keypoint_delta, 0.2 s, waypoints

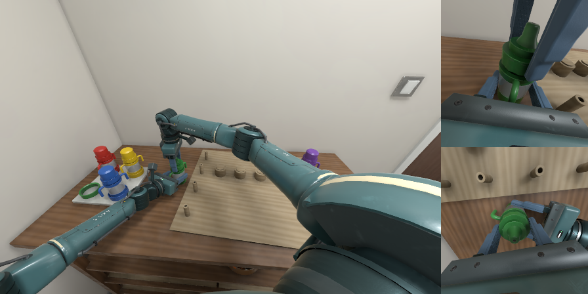R -189 415 487, -1 100 0, -1 0 -100, 57. L -190 475 488, 39 31 87, 91 1 -41, 57. Base. Head -35 34. Camera 1338, 0 56 83, 100 0 0

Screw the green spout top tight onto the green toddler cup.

R500503500501500491500500510 L500500500491500505508500497 B500500500 E500500
